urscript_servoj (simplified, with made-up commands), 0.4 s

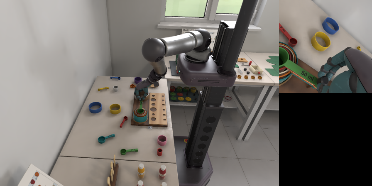R joints -43 84 -34 134 -8 -65 53, 363 1 101, 0 0 -100, 100 0 0, 10, tips 15 33 124, 24 56 126, 5 59 125, -10 43 56, -22 42 51. Torso joints 890. Base. Camera 348 966 845, 2 -81 -59, -100 -4 2
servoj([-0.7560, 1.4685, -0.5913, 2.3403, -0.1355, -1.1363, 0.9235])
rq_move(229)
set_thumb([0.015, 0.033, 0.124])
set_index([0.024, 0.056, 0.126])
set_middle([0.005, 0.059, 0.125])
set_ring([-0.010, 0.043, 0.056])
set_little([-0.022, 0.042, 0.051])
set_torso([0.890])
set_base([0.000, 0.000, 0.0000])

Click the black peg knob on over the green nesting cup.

servoj([-0.7513, 1.4958, -0.5733, 2.3188, -0.1130, -1.1406, 0.9172])
rq_move(255)
set_thumb([0.017, 0.056, 0.115])
set_index([0.022, 0.045, 0.121])
set_middle([0.005, 0.047, 0.119])
set_ring([-0.011, 0.043, 0.056])
set_little([-0.021, 0.041, 0.052])
set_base([0.000, 0.000, -0.0001])
